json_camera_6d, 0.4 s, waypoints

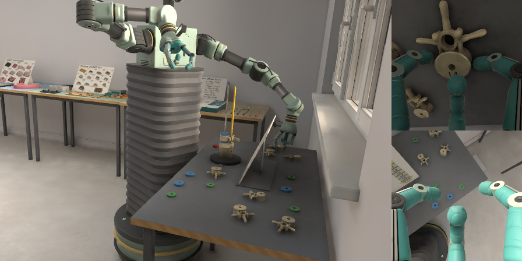R -63 -220 1185, 24 92 -30, -97 20 -16, 50, tips 0 -34 139, 39 22 147, 18 -10 95. L 474 99 1753, -19 97 13, 22 -8 97, 52, tips 0 35 138, 40 -24 146, 18 11 95. Base. Camera 523, 5 -97 -25
{"right": {"position": [-0.063, -0.220, 1.185], "rotation": [0.089, -0.333, -0.939, -0.966, 0.200, -0.163], "gripper": 0.050, "thumb": [0.000, -0.034, 0.139], "index": [0.039, 0.022, 0.147], "middle": [0.018, -0.010, 0.095]}, "left": {"position": [0.474, 0.099, 1.753], "rotation": [-0.957, -0.214, 0.194, 0.216, -0.084, 0.973], "gripper": 0.052, "thumb": [0.000, 0.035, 0.138], "index": [0.040, -0.024, 0.146], "middle": [0.018, 0.011, 0.095]}, "base": [0.000, 0.000, 0.000]}

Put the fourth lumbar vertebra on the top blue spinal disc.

{"right": {"position": [-0.064, -0.220, 1.185], "rotation": [0.089, -0.333, -0.939, -0.966, 0.200, -0.162], "gripper": 0.050, "thumb": [0.000, -0.033, 0.139], "index": [0.039, 0.022, 0.147], "middle": [0.018, -0.010, 0.095]}, "left": {"position": [0.474, 0.099, 1.753], "rotation": [-0.957, -0.213, 0.194, 0.216, -0.084, 0.973], "gripper": 0.038, "thumb": [0.000, 0.027, 0.137], "index": [0.029, -0.017, 0.146], "middle": [0.017, 0.011, 0.095]}, "base": [0.000, 0.000, 0.000]}
